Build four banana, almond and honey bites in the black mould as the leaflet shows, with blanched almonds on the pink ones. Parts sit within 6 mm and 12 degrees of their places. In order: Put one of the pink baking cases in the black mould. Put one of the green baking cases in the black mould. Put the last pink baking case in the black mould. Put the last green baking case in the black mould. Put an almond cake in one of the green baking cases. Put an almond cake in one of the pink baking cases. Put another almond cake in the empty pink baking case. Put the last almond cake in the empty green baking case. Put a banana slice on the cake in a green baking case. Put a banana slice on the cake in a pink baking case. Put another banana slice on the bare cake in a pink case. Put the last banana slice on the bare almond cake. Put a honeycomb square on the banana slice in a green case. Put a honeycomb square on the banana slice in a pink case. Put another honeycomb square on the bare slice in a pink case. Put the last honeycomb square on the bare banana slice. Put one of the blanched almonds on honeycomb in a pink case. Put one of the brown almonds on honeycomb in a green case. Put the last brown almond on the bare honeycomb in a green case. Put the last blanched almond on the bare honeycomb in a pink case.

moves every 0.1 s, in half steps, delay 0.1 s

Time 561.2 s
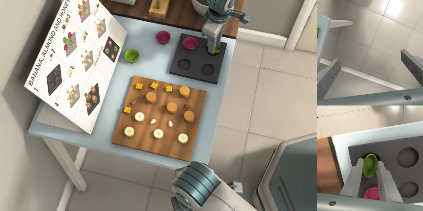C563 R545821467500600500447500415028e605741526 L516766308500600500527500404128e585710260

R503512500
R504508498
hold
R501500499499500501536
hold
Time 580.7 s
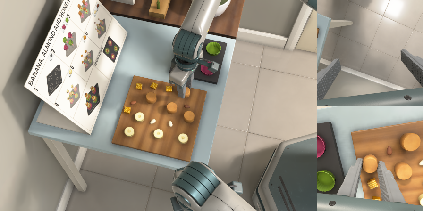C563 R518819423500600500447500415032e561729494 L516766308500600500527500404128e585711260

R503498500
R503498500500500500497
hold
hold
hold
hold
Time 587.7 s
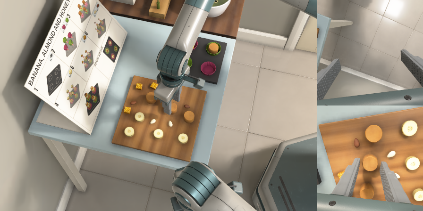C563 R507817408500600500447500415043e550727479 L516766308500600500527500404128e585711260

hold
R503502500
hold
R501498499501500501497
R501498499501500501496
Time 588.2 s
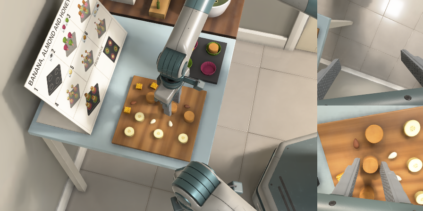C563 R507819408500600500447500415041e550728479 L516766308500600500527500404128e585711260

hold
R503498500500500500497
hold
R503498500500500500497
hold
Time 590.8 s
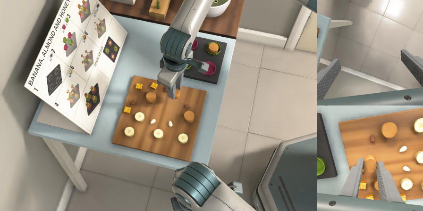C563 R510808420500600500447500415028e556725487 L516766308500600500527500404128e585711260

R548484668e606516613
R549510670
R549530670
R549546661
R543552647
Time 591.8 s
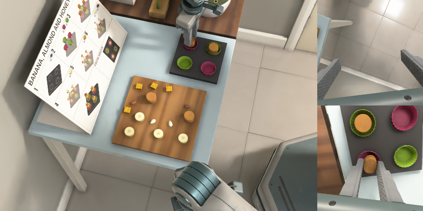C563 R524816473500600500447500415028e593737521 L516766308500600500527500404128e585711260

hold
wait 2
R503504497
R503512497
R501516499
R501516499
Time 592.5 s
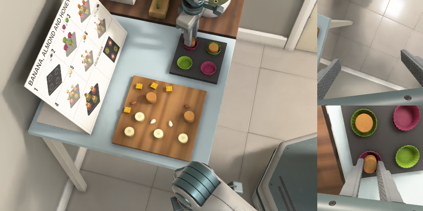C563 R524817473500600500447500415028e594737521 L516766308500600500527500404128e585711260

R503512500
hold
R503502500
R501498499499500501515
R501498499
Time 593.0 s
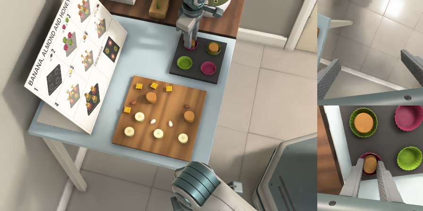C563 R524820473500600500447500415028e593737521 L516766308500600500527500404128e585711260

hold
hold
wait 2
R503482500
R501466499
R501450499
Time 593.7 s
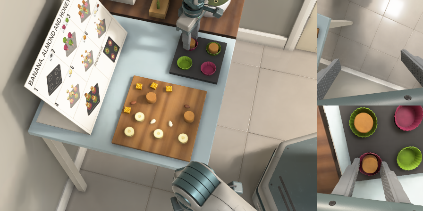C563 R524820473500600500447500415043e594737521 L516766308500600500527500404128e585711260

R500446492
R486454471e470480483
R470466447e444470466
R446480411
R427488382
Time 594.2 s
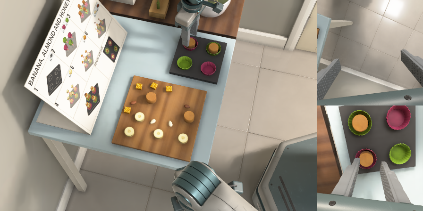C563 R522811470500600499447499415043e591735520 L516765308500600500527500404128e585711260

R416494361
R410498353
R409500349e373474375
R410502350e378478364
R413504356
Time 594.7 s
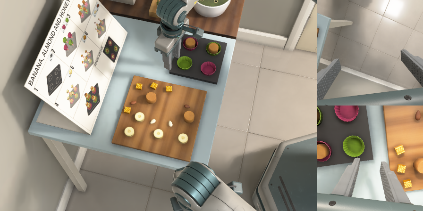C563 R506810444501600500447500415043e567728501 L516766308500600500527500404128e585711260

R422506370
R442506401500500503500
R464504436
R483502468
hold
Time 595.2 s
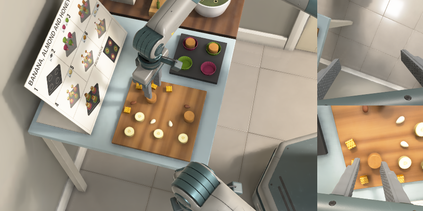C563 R491812419501600500447501415043e550726478 L516766308500600500527500404128e585711260

hold
hold
hold
R503508500
R501522501
R501532501
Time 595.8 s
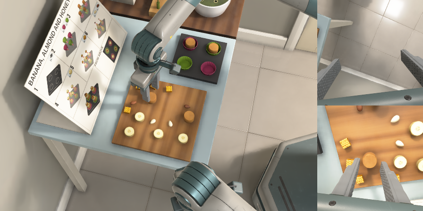C563 R490813418500600500447500415043e550727477 L516766308500600500527500404128e586711260

R501534501
R501526499
R504518498
hold
hold
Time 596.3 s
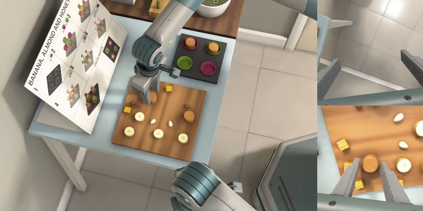C563 R490819418500600500447500415043e549730477 L516766308500600500527500404128e585711260

hold
R501498499500500500497
R501498499500500500496
hold
R503498500500500500497
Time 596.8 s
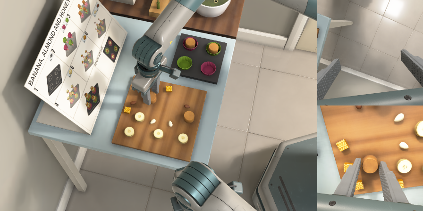C563 R490819418500600500447500415039e549730477 L516766308500600500527500404128e585711260

hold
R503498500500500500497
hold
R501496499500500500497
hold
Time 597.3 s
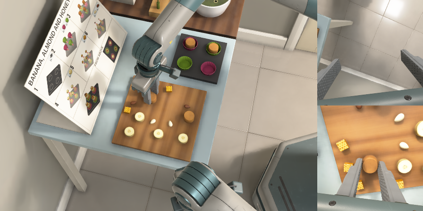C563 R490820418500600500447500415034e549730477 L516766308500600500527500404128e585711260

hold
hold
R503498500501500501497
R503498500501500501496
R503498500500500500508
hold
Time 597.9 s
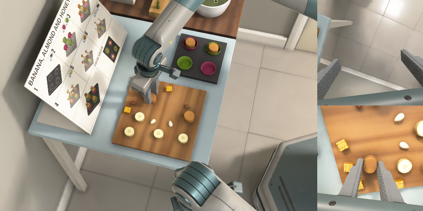C563 R490820418500600500447500415030e549730477 L516766308500600500527500404128e585711260

R501496499500500500508
hold
hold
hold
hold
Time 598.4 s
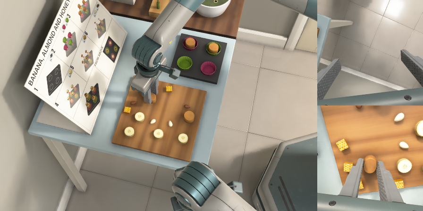C563 R490819418500600500447500415029e549730477 L516766308500600500527500404128e585711260

R506482500
R510466504
R530448515
R555442529
R585448547e552476576
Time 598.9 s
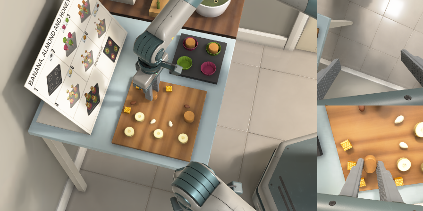C563 R492814419500600500447500415028e550728478 L516766308500600500527500404128e585711260

R610460562e568484594
R625478571e578494601
R633494575e585508602
R634510576e588520596
R635522575e592530592
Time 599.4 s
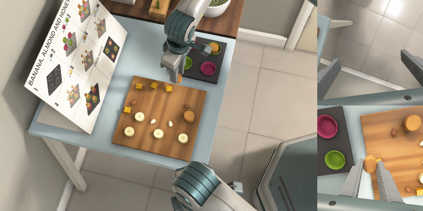C563 R514809432498600500447499415028e564725497 L516765308500600500527500404128e585711260

R628532571e592534583
R617534566500500497500
R589530548
R559524531
R530514515
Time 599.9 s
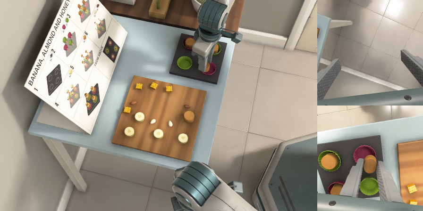C563 R537815446499600500447499415028e583732515 L516765308500600500527500404128e585711260

hold
hold
hold
hold
R504506498
R503514497
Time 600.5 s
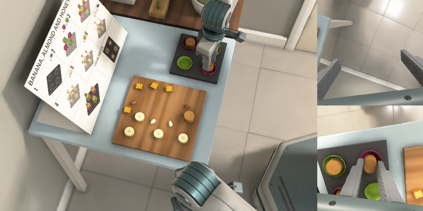C563 R539816447500600500447500415028e586734517 L516766308500600500527500404128e585711260

R503518497
R501516499
R503512500
hold
R503502500
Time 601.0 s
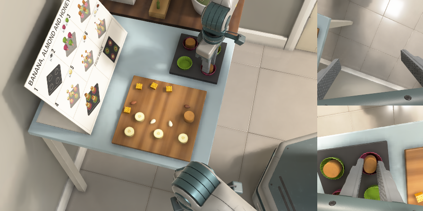C563 R539820447500600500447500415028e585734516 L516766308500600500527500404128e585711260

R501500499500500500515
hold
hold
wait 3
R503482500
R503466500
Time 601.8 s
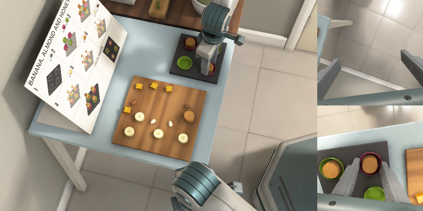C563 R539820447500600500447500415043e585735516 L516766308500600500527500404128e585711260

R501450499
R500446492
R491454469
R480466443
R463480402e407460427
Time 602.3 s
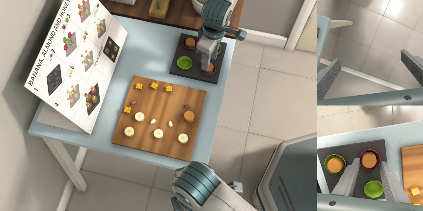C563 R538812446500600500447500415043e585733516 L516765308500600500527500404128e585711260

R452492370e381456396
R444498346e370458375
R442502339e374468363
R444506343e388480362
R450506357e407488371
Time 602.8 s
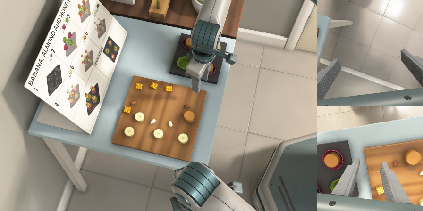C563 R529810421501600501447501415043e564725497 L516766308500600500527500404128e585711260

R463506394
R475504430
R489502465
hold
hold
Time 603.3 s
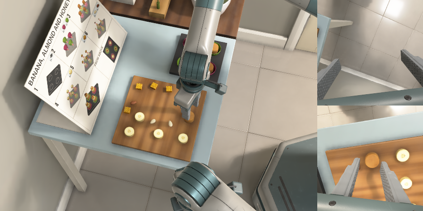C563 R521812401501600500447501415043e551723478 L516766308500600500527500404128e585710260

hold
R501510499
R500524500
R500534500
R500536500
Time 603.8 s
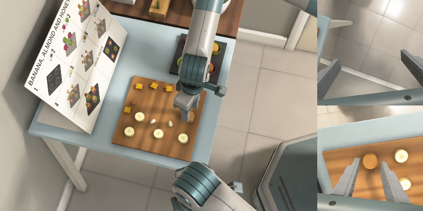C563 R521814400500600500447500415043e550724477 L516766308500600500527500404128e585710260

R503526500
R504518498
R503508500
hold
hold
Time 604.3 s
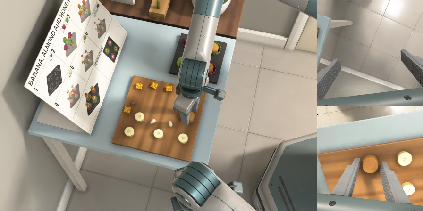C563 R521819400500600500447500415043e550727477 L516766308500600500527500404128e585710260

R501498499501500501497
R501498499501500501496
hold
R503498500500500500497
hold
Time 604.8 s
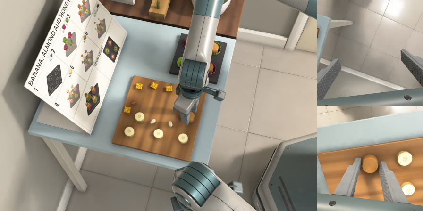C563 R521819400500600500447500415036e549727477 L516766308500600500527500404128e585710260

R503498500500500500497
hold
R501498499500500500497
hold
hold
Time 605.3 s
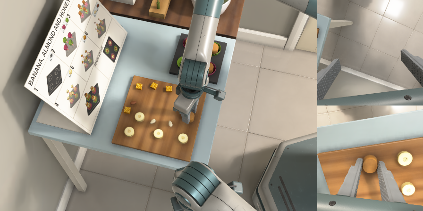C563 R521819400500600500447500415032e549727477 L516766308500600500527500404128e585710260

hold
R503498500499500501497
R503498500499500501496
R503498500500500500508
hold
R503498497500500500508
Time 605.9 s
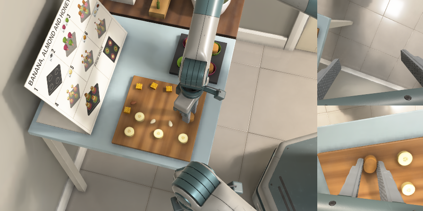C563 R521819400500600500447500415029e550727477 L516766308500600500527500404128e585710260

hold
hold
hold
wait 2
R503482500
R501464501
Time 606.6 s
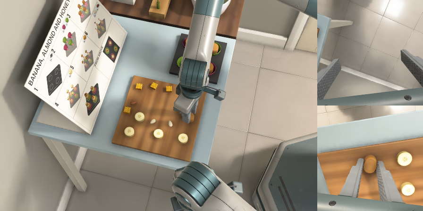C563 R521819400500600499447499415028e550727477 L516766308500600500527500404128e585710260

R500448508
R501442523e515472516
R500450555e530478541
R499460592e548488569
R497478629e564506593
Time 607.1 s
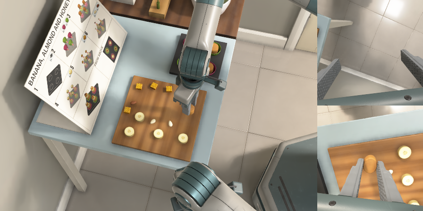C563 R521810405499600499447499415028e552723481 L516766308500600500527500404128e585711260

R498494649e574516599
R497508659
R497520659
R496530650
R497534637
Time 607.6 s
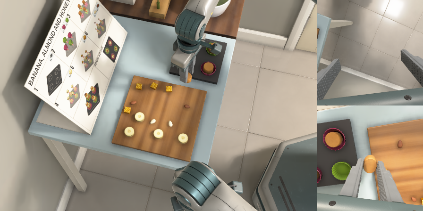C563 R519811435500600499447499415028e568726502 L516766308500600500527500404128e585711260

R499532603
R501524566
R500514533
hold
R503500503
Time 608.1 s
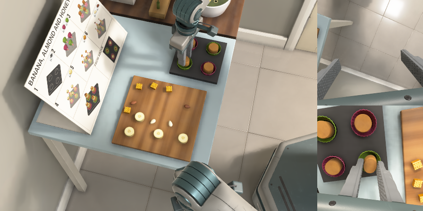C563 R518816453500600499447499415028e579732512 L516766308500600500527500404128e585711260

hold
hold
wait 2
R500496497
hold
hold
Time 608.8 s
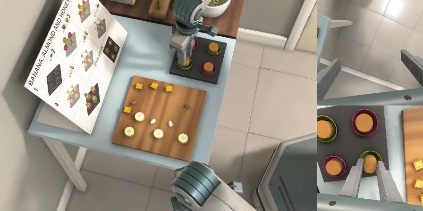C563 R519816453500600500447499415028e579732512 L516766308500600500527500404128e585711260

R503496497
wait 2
R503504500
R503512500
R503518500
R501518499
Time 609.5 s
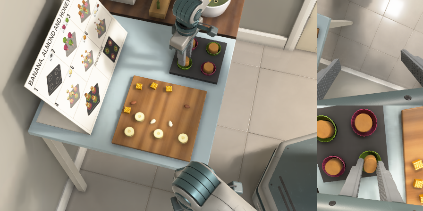C563 R519817453500600500447500415028e579733512 L516766308500600500527500404128e585711260

R501512499
hold
hold
R503500500500500500515
hold
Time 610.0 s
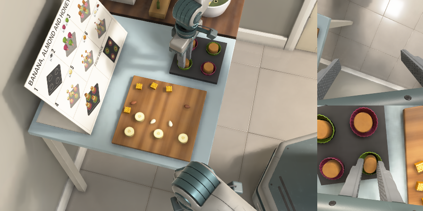C563 R518820453500600500447499415028e578733511 L516766308500600500527500404128e585711260

hold
hold
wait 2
R503482497e494490495
R503470497e497486497
R501456496
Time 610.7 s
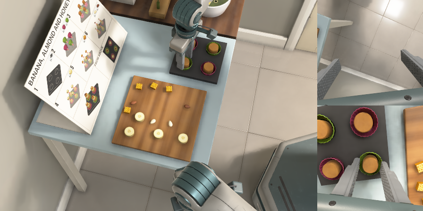C563 R519820453500600500447500415043e578733511 L516766308500600500527500404128e585711260

R498452493
R485460475
R466470452501500501497
R441482417501500501496
R419490388e396476397
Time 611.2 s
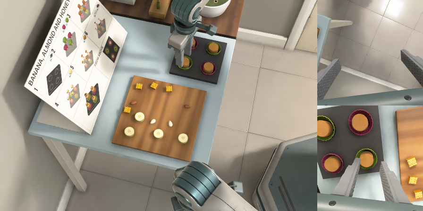C563 R517812450500600500447499415040e576730509 L516765308500600500527500404128e585710260

R407496369e384474372
R401498363
R399502359
R401506360
R404512366
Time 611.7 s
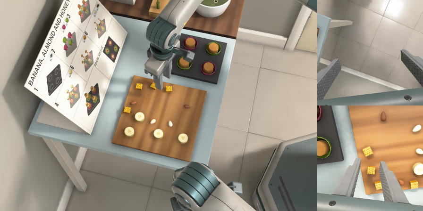C563 R498812425500600500447500415039e555726486 L516766308500600500527500404128e585711260

R414516378
R435514409
R460512440
R481504471
R494502489
